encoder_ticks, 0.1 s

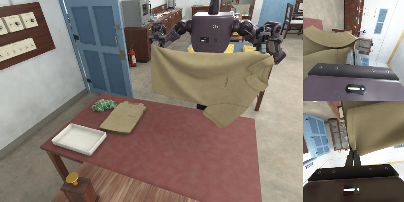R joints 2 47 34 143 -67 -38 96, 500 -301 586, 97 7 -22, -7 100 2, 2. L joints 1 50 33 143 -67 -41 9, 502 312 585, 97 -1 -22, 22 0 97, 3. Torso joints 916. Base. Camera 1562 144 932, -76 -35 -55, -38 92 -7
2071,2578,2435,3678,1282,1618,3143,2,2064,2614,2426,3677,1291,1580,2147,3,916,0,0,2048

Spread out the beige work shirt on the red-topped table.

2082,2587,2438,3679,1276,1622,3157,0,2070,2618,2431,3681,1289,1581,2153,2,916,0,0,2048
